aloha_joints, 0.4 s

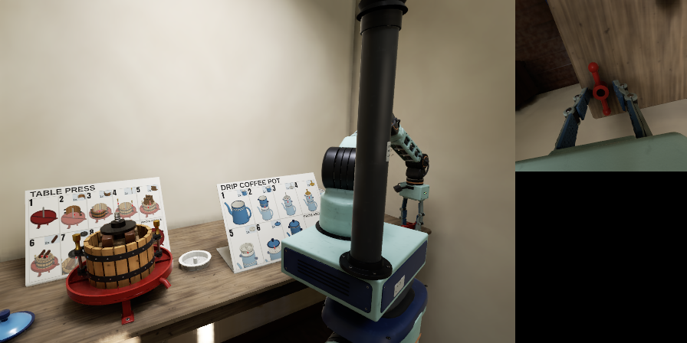R joints 75 70 -24 55 27 59 8, 77 -660 27, 0 -1 -100, 96 -28 0, 54. Torso joints 389. Base. Camera -274 579 481, 72 -67 -19, -68 -73 -1
[1.311, 1.223, -0.422, 0.959, 0.464, 1.031, 0.141, 0.39, 0.389, 0.000, 0.000, 0.000]

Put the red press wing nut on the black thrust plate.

[1.310, 1.221, -0.422, 0.964, 0.465, 1.028, 0.140, 0.10, 0.389, 0.000, 0.000, 0.000]
